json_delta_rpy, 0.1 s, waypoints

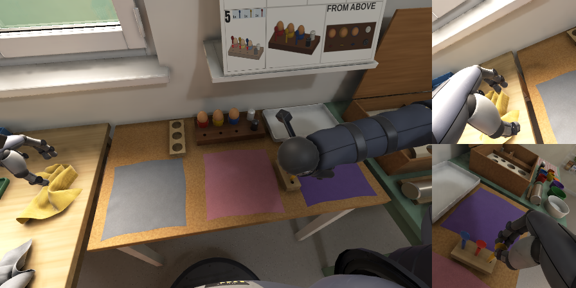R 365 -311 134, 26 -4 -96, 3 -100 5, 2, tips 16 37 124, 24 55 125, 7 52 126, -10 42 56, -22 42 51. L 430 350 213, 3 -17 -98, -98 -17 0, 65, tips 15 -7 124, 24 -87 125, 6 -87 125, -10 -40 66, -21 -39 59. Base. Head -10 52. Camera 124 -13 608, 61 -11 -79, -17 -98 0

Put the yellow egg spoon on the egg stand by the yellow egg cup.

{"right": {"position": {"x": 11.4, "y": 17.3, "z": 7.9}, "rotation": {"roll": 0.0, "pitch": 0.0, "yaw": 5.8}, "grip": 0.00, "thumb": {"thumb_x": 0.5, "thumb_y": 11.2, "thumb_z": -3.6}, "index": {"index_x": -1.2, "index_y": -5.6, "index_z": -1.6}, "middle": {"middle_x": -1.1, "middle_y": -6.2, "middle_z": -3.2}, "ring": {"ring_x": 0.7, "ring_y": -0.6, "ring_z": 0.2}, "little": {"little_x": 0.7, "little_y": -1.0, "little_z": 0.7}}, "left": {"position": {"x": -0.1, "y": 0.2, "z": -0.3}, "rotation": {"roll": -0.4, "pitch": -0.1, "yaw": 0.5}, "grip": 0.69, "thumb": {"thumb_x": 0.0, "thumb_y": 0.6, "thumb_z": 0.3}, "index": {"index_x": -0.1, "index_y": 0.4, "index_z": -0.2}, "middle": {"middle_x": 0.0, "middle_y": -0.2, "middle_z": 0.0}, "ring": {"ring_x": -0.1, "ring_y": -0.1, "ring_z": 0.0}, "little": {"little_x": 0.3, "little_y": 0.0, "little_z": 0.0}}, "head": {"pan": 0.0, "tilt": -0.2}}
